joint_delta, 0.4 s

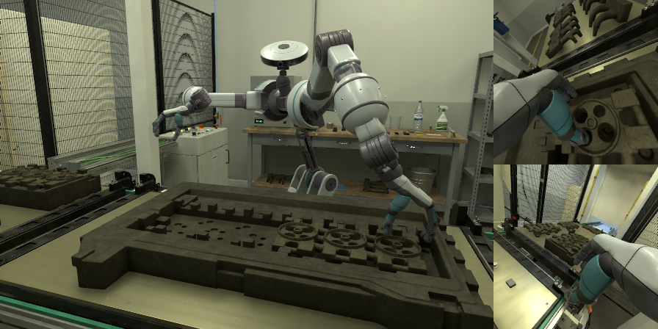R joints 110 44 -86 126 37 -93 107, 707 -90 1160, 35 13 -93, 87 -41 27, 65, tips 22 15 153, 29 101 154, 5 101 155. L joints -19 133 -54 80 -32 43 -71, 274 966 993, 9 -3 -100, 86 -49 9, 90, tips 20 -1 153, 30 -112 155, 6 -112 154. Torso joints 497. Camera 1097 1595 1411, -43 -87 -23, -90 44 0

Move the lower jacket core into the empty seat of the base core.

R501500501500501499500501t501501500i500500500m500500500 L415498545415559653594497t501498500i500499500m500501500
